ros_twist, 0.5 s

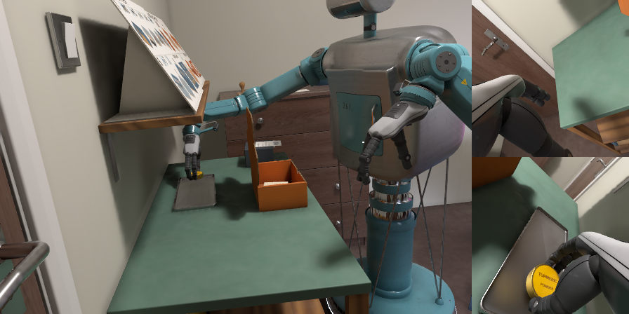R 629 -274 797, 3 4 -100, 52 85 5, 49, tips 15 13 124, 21 77 125, 4 77 126. L 419 382 942, 0 0 -100, -100 0 0, 96, tips 15 12 123, 21 -106 124, 4 -106 125. Base. Camera 959 908 1205, -37 -89 -28, -91 41 -9

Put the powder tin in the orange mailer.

right_twist: {linear: {x: -0.001, y: -0.002, z: 0.033}, angular: {x: 0.35, y: -0.21, z: 0.00}}
right_gripper: {position: 0.035}
right_thumb: {thumb_x: 0.000, thumb_y: 0.000, thumb_z: 0.000}
right_index: {index_x: 0.000, index_y: 0.000, index_z: 0.000}
right_middle: {middle_x: 0.000, middle_y: 0.000, middle_z: 0.000}
left_twist: {linear: {x: 0.000, y: 0.000, z: 0.000}, angular: {x: 0.00, y: 0.00, z: 0.00}}
left_gripper: {position: 0.096}
left_thumb: {thumb_x: 0.000, thumb_y: 0.000, thumb_z: 0.000}
left_index: {index_x: 0.000, index_y: 0.000, index_z: 0.000}
left_middle: {middle_x: 0.000, middle_y: 0.000, middle_z: 0.000}
cmd_vel: {linear: {x: 0.000, y: 0.000}, angular: {z: 0.000}}
